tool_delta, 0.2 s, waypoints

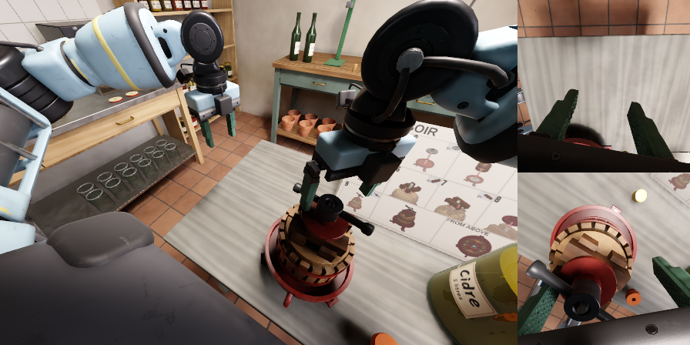R 137 241 185, 0 100 -1, 97 0 25, 110. L -99 254 387, 0 100 0, 70 0 71, 59. Base. Head 30 45. Camera 485, 0 71 71, 100 0 0

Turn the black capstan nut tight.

R500500500500500500500 L500500500 B500500500
